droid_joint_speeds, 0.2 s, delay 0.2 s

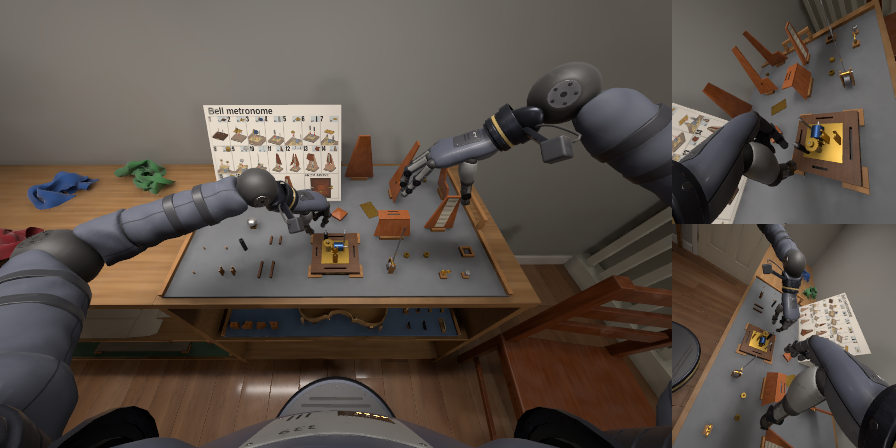R joints 86 62 -72 108 111 -73 -29, 476 -200 1086, 0 0 -100, 25 97 0, 96, tips 15 -12 123, 21 106 124, 4 106 125, -13 107 122, -28 104 102. L joints 66 40 -75 109 61 -57 15, 519 50 930, 5 -2 -100, -59 80 -5, 11, tips 15 -29 124, 15 -65 125, 6 -44 72, -10 -42 64, -22 -41 58. Torso joints 704. Base. Head 0 50. Camera 128 -1 1411, 64 0 -77, 0 -100 0

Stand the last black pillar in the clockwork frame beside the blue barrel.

[0.00, 0.00, 0.00, 0.00, 0.00, 0.00, 0.00, 0.00, 0.000, 0.000, 0.000, 0.000, 0.000, 0.000, 0.000, 0.000, 0.000, 0.000, 0.000, 0.000, 0.000, 0.000, 0.000, -0.12, 0.50, 0.18, 0.31, -0.32, -0.32, 0.85, 0.88, 0.000, 0.000, 0.000, 0.000, 0.000, 0.000, -0.001, 0.000, 0.005, 0.000, 0.003, 0.005, 0.005, 0.001, 0.001, 0.000, 0.000, 0.000, 0.00, 0.00, 0.00]
